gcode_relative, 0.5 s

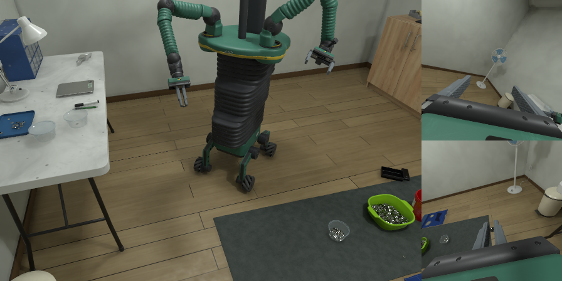R 638 -36 853, 55 57 -60, 72 -70 -1, 13. L 225 508 1018, 99 8 -11, 11 -94 32, 110. Base. Camera 1750 766 1626, -70 -40 -59, -50 87 0

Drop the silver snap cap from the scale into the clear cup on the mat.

T1 G91 G1 X0.0 Y0.4 Z0.0 A0.0 B0.0 C0.0 S11.5
T2 G91 G1 X0.0 Y0.5 Z-0.2
M100 (base) -14.3 130.2 16.3
